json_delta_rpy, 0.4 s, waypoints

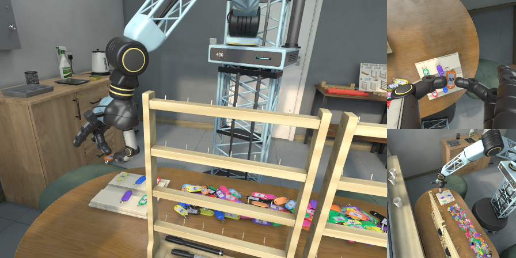R 832 -44 901, 12 -18 -98, 2 -98 18, 15, tips 0 -21 158, 30 108 170, 0 17 160, -30 108 170. Camera 1211 455 1227, -79 -49 -37, -54 84 4

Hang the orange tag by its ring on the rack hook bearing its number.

{"arm": {"position": {"x": -11.0, "y": 60.0, "z": 80.7}, "rotation": {"roll": -0.9, "pitch": -15.5, "yaw": -3.0}, "grip": 0.00, "thumb": {"thumb_x": 0.0, "thumb_y": 2.8, "thumb_z": -1.4}, "index": {"index_x": 0.0, "index_y": -6.8, "index_z": 3.4}, "middle": {"middle_x": 0.0, "middle_y": -4.9, "middle_z": -2.2}, "ring": {"ring_x": 0.0, "ring_y": -6.8, "ring_z": 3.4}}}
